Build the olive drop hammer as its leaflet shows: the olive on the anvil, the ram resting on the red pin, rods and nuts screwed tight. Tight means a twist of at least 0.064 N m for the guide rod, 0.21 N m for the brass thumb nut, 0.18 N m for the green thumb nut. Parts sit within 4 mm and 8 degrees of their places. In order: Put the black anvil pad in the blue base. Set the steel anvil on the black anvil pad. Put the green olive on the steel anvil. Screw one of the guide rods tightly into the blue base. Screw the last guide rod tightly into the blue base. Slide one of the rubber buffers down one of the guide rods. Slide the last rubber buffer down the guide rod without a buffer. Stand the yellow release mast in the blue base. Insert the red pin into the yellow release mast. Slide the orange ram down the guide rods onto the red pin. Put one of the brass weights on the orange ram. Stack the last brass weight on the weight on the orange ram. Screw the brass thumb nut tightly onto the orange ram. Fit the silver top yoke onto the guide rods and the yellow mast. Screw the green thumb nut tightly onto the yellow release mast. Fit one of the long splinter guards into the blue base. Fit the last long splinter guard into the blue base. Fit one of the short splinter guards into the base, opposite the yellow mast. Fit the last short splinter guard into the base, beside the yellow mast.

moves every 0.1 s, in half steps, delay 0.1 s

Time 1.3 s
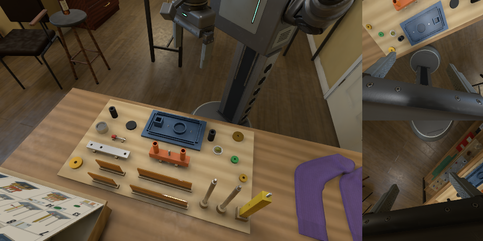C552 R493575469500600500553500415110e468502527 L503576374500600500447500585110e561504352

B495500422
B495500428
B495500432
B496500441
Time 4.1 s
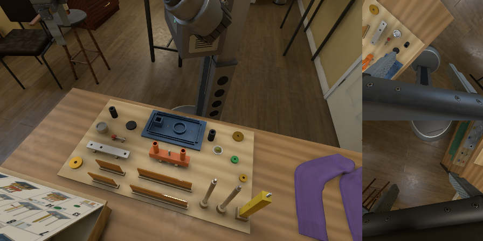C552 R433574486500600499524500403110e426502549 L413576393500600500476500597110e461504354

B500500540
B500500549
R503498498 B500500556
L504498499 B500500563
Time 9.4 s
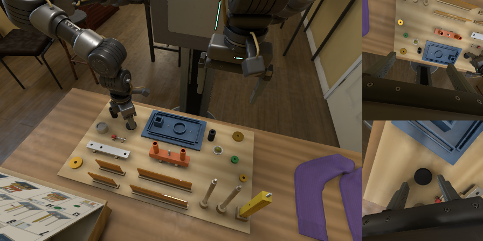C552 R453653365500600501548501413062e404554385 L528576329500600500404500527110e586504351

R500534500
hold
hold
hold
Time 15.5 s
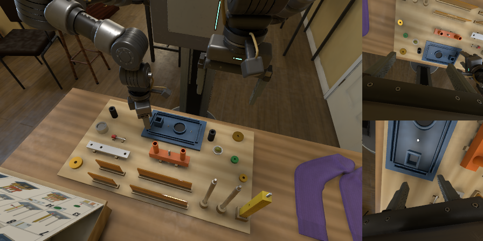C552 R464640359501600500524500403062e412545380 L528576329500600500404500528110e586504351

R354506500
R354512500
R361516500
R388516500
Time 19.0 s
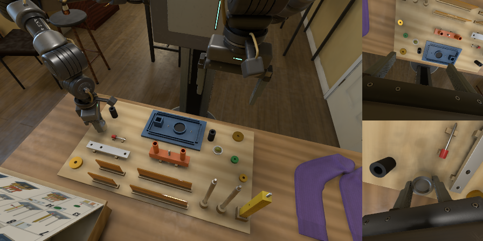C552 R425648360500600500524500403043e388550399 L528576329500600500404500527110e586504351

R500462500
hold
hold
hold
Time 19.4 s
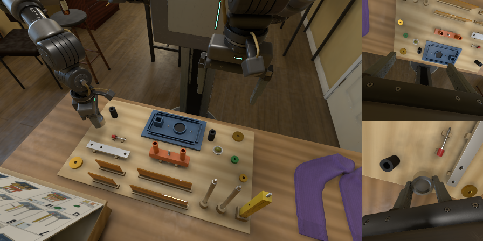C552 R425644360500600500524500403043e388548400 L528576329500600500404500527110e586504351

hold
R526482502
R552468500
R588452500
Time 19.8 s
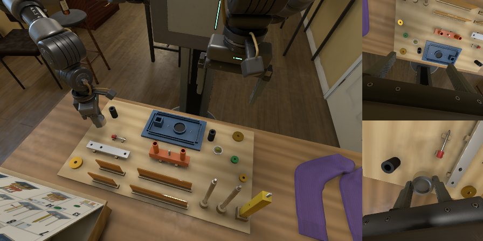C552 R429641360500600500524500403043e390546398 L528576329500600500404500527110e586504351

R614448498
R632452500e582464440
R641464499e595470436
R642480501e606484435
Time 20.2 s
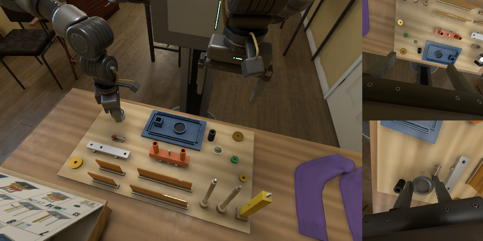C552 R450633359499600500524500403043e400541390 L528576329500600500404500527110e586504351

R645494501e616496436
R642512501e617510440
R642526501e623524446
R632542500e622536454
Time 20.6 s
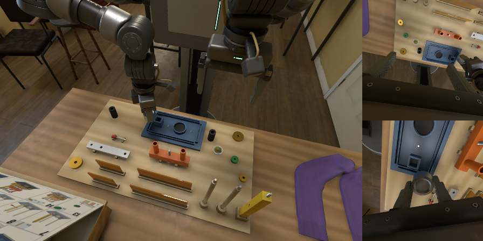C552 R478633359500600500524500403043e422540377 L528576329500600500404500527110e586504351

R620550501
R593546501
R564536501
R532520500
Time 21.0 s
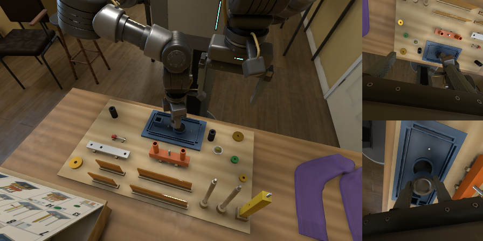C552 R502643359500600500524500403043e447549368 L528576328500600500404500527110e586504351

hold
hold
hold
hold
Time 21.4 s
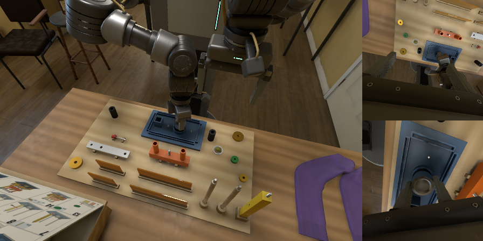C552 R503644359500600500524500403043e448550368 L528576329500600500404500528110e586504351

R500508500
R500516500
R498524501
R500522500
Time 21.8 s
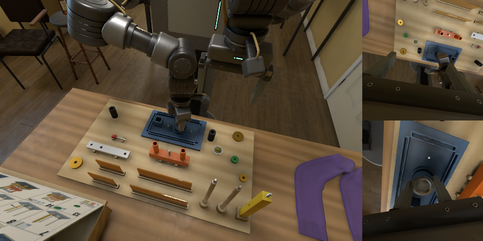C552 R503647359500600500524500403043e449552368 L528576329500600500404500527110e586504351

hold
R501504502
hold
hold
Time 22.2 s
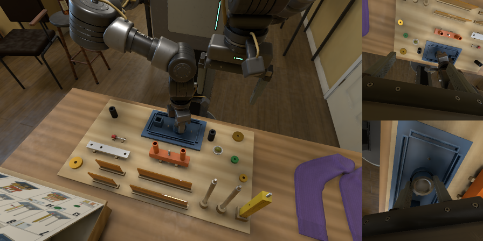C552 R503649359500600500524500403043e449554367 L528576329500600500404500527110e586504351

R500502500500500500510
hold
hold
hold
hold
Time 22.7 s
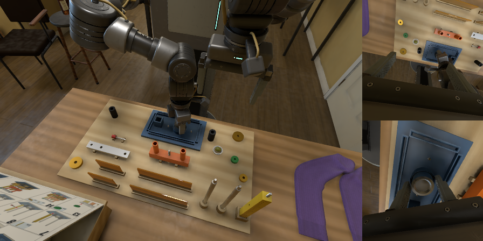C552 R503650359500600500524500403053e449554367 L528576329500600500404500527110e586504351

hold
R498472501 L502520503500514500460e507502500
R494446502500500497500 L507546507500532500460e513508494
R470440509503502490500 L514580510500552500460e521530478
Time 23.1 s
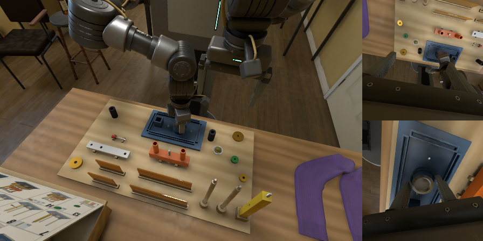C552 R503645359500600500524500403053e448550368 L529580329500600500407500537109e587504351

R438454516506506481500 L518600512500566500500
R402478524507510471500 L518616512500574500460
R380496528508512463500 L515618514500578500460
R368506534509512460500 L516622516500580500470e510562466
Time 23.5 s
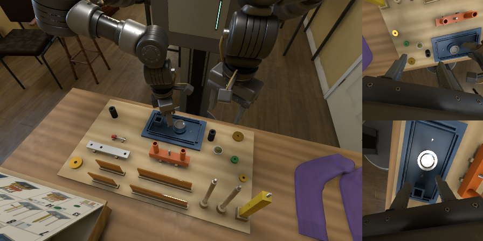C552 R486639363518598503519499402053e418550377 L532602331500600500435500576051e590515344

R369506533509512460500 L519618516500580500500e505560469
R372506533507512461500 L523618516500580500500e504564471
R371504532506514459500 L523620516500580500500e501570470
R370504530506512459500 L519616513498576501500e498570472
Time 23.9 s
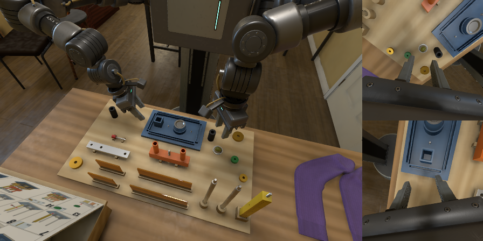C552 R464640369541591504511500401053e390557396 L536623334501600500478500598036e591525339

R369504529505512458500 L516606513498572501500e496566476
R370504530503512459500 L515586511500558500500e497554482
R380502528502512464500 L513560508500540500500
R403500522502510472500 L507530503500522500500
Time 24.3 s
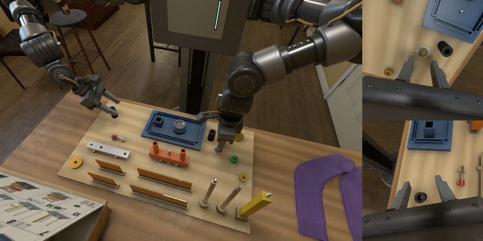C552 R438641375565576502503500400053e370564426 L539643336500600500523500597036e590538334

R434500514501506480500 L503510500
R466500507499504488500
hold
hold
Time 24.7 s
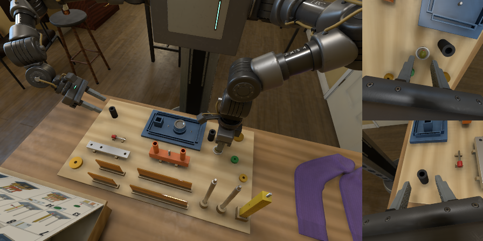C552 R426641378574567498498499400053e366566438 L539645336500600500529500596036e589540334

L501500502
hold
hold
L499522498
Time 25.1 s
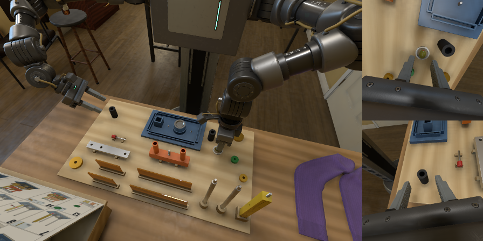C552 R426641378574567498498499400053e366566439 L539645337500600500529500596036e589541334

L499544498
L500556500e498554490
L500552500e503558490
L500534500e505542494
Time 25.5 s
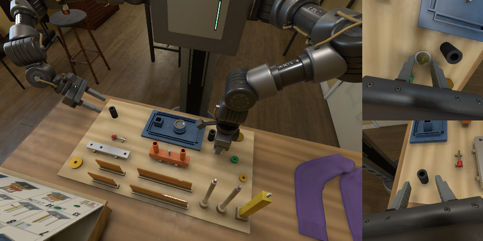C552 R426641378574567498498499400053e366567439 L539655337500600500529500596036e589550332

hold
hold
hold
hold
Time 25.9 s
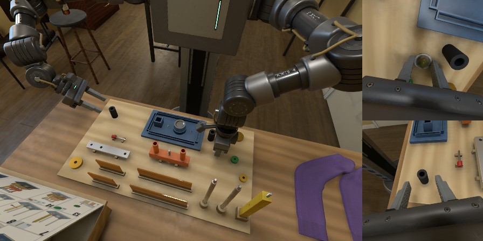C552 R426641378574567498498499400053e366566438 L539656336500600500529500596036e589552332

R500500500 L500500500500500500480
hold
hold
hold
hold
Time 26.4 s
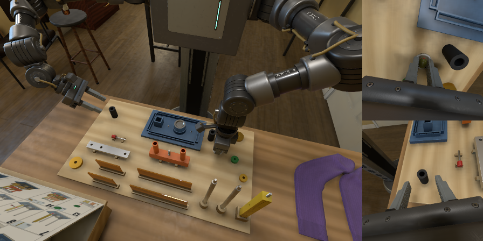C552 R426641378574567498498499400053e366566439 L539656336500600500529500596017e589552332

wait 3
L501486502
L500474500
L500468500
L500472500
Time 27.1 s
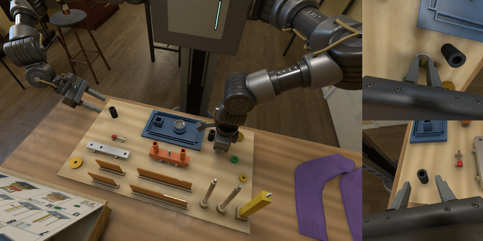C552 R426641378574567498498499400053e366566439 L539654336500600500529500596017e589550332

L501482502
hold
hold
hold
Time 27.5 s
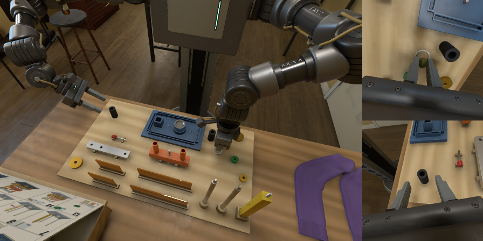C552 R426641378574567498498499400053e366566439 L539650337500600500529500596017e590548332

L497476502
L487450506
L460432523
L429438542500498500500e435450509
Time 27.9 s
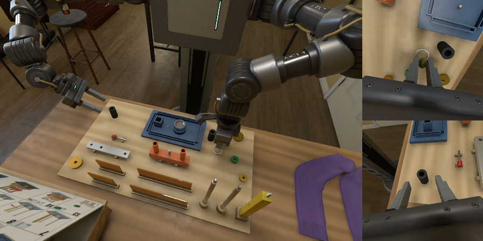C552 R426641378574567498498499400053e366566438 L536642338500600500529500596017e588542333

L401460557e401466508
L388486564e382488509
L388506566e377508513
L394514565
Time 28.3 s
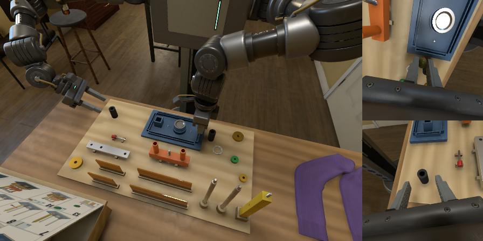C552 R426641378574567498498499400053e366566439 L518637349500600500528500596017e573538335

L416518551
L442516536501498502500
L471510518
hold
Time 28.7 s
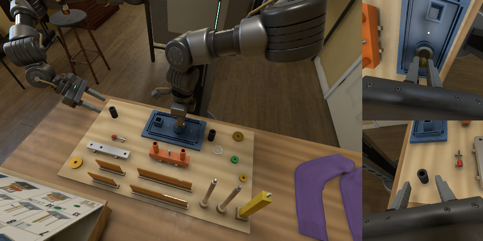C552 R426641378574567498498499400053e366567439 L503641359500600500527500596017e553542338

hold
L502500499
hold
L500504500
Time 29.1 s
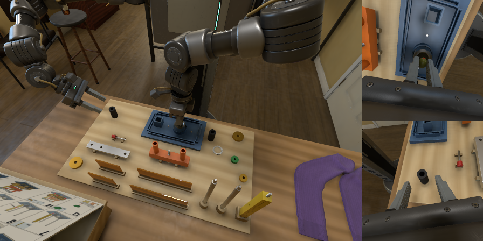C552 R426641378574567498498499400053e366567439 L503641359500600500527500596017e553542338

L502510499497502500500
L502516499
L500518500
L499514498
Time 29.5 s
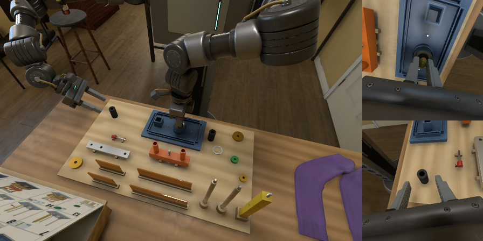C552 R426641378574567498498499400053e366567439 L503644359500600499528501596017e552544338

L500508500
hold
hold
hold
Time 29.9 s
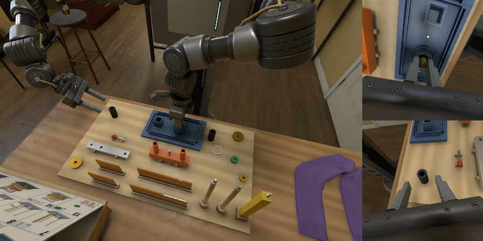C552 R426641378574567498498499400053e366567439 L503645359500600499528501596017e551545338

L500500500500500500515
hold
hold
hold
hold
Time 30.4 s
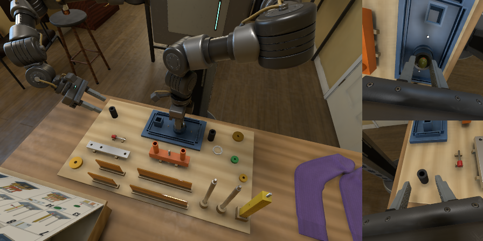C552 R426641378574567498498499400053e366567439 L503645359500600499528501596032e551545338

hold
L500470500
L500440497
L505412487500498500500e527426510
L509400474500494500500
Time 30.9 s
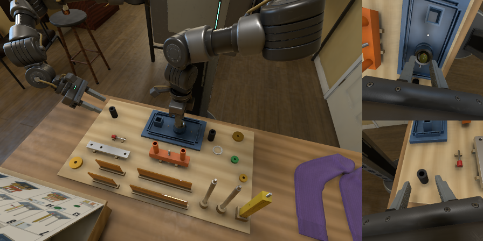C552 R426641378574567498498499400053e366567439 L503635358500600499528501596032e554537339

L513382456500490500500
L517374444502488499500
L521374429502484499500
L525384417500482500500e547426528
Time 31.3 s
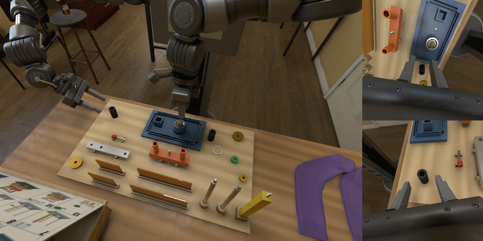C552 R426641378574567498498499400053e366567439 L506611347500600500520500598032e564521343

L529408399500478500500e536432531
L534432378500474500500e522454524
L538466366500470500500e506488505
L541488359500468500500
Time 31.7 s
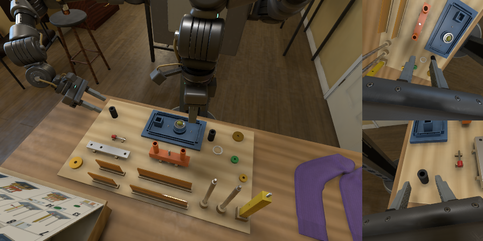C552 R426641378574567498498499400053e366567439 L511597328500600500505500600032e569512347

L541500359500470500500
L540504362499470498500
L536512374497472500500
L531528391497476500500
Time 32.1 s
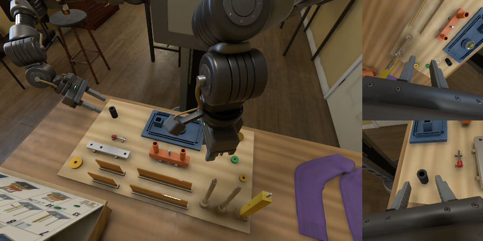C552 R426641378574567498498499400053e366566439 L520596297500600501482499598032e562519344

L519562430497486500500
L509590467
L503590493499498498500
L502568499
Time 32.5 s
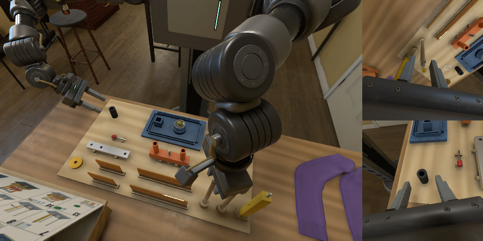C552 R426641378574567498498499400053e366566439 L522610288500600500476500597032e558531340

L498536501
hold
hold
hold
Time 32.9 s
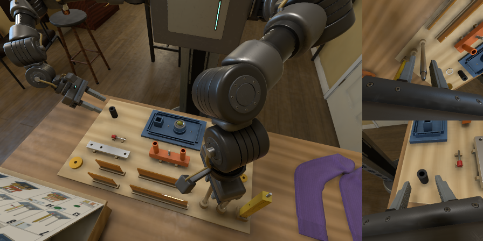C552 R426641378574567498498499400053e366566439 L522615288500600500475500597032e559534339

hold
L501500502500500500468
hold
hold
hold
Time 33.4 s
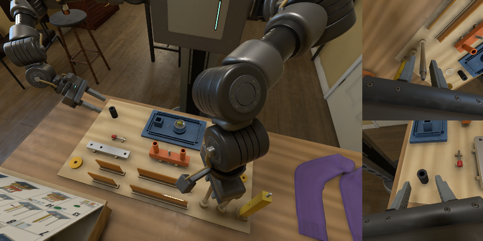C552 R426641378574567498498499400053e366566439 L522615288500600500475500597019e559534339

hold
hold
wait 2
L500476500
L500454500
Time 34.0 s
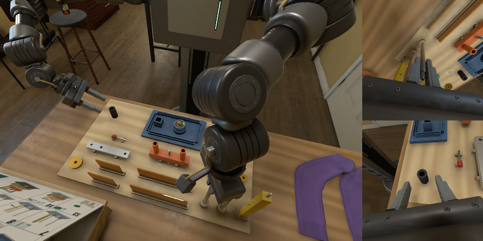C552 R426641378574567498498499400053e366566439 L522614288500600500475500597012e559533339

L500440500
L500448500
L502464499
hold
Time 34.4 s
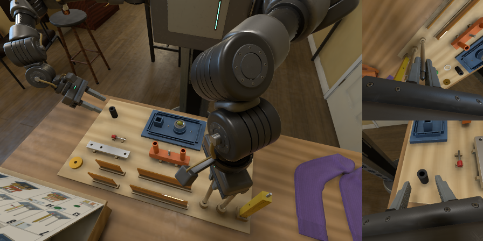C552 R426641378574567498498499400053e366566439 L522604288500600500475500597012e557528341

hold
hold
hold
L496494529500498500500
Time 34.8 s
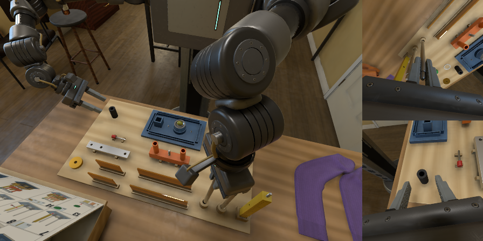C552 R426641378574567498498499400053e366566439 L522604288500600500475500597012e557528341

L492488559500496500500
L489480593500492500500e571452507
L487480621501488502500e572446513
L484484638501486502500e564454514
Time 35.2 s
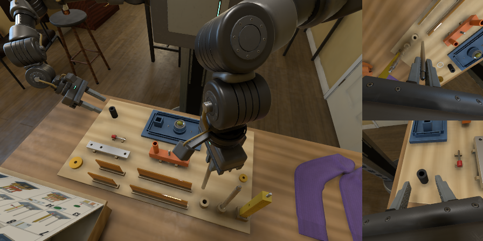C552 R426641378574567498498499400053e366566439 L520602304500600499470501595012e569520342

L482490645501486502500e547468511
L482498645503486500500e528468515
L483508644503486500500e509476513
L482518642504486499500e496488508
